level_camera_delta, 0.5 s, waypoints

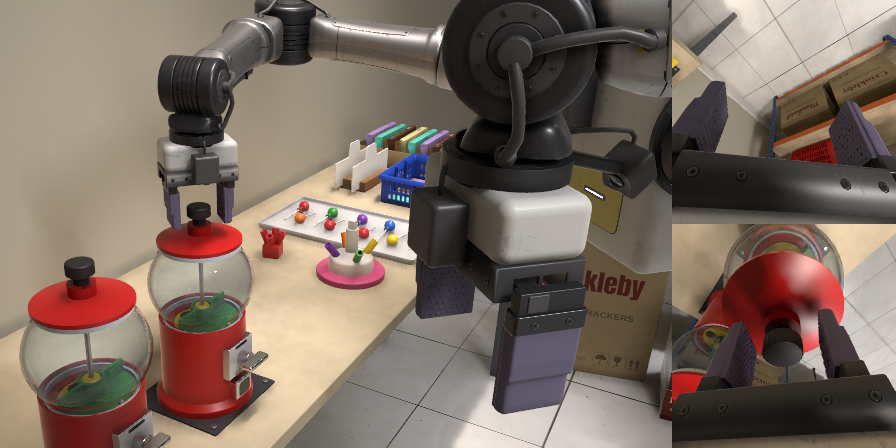R -171 363 915, 0 100 0, 91 0 42, 58. L 96 224 379, 0 100 0, 30 0 -95, 94. Base. Camera 649, 1 38 93, 100 -4 0

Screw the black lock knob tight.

R500490500500500500502 L500500500 B500500500
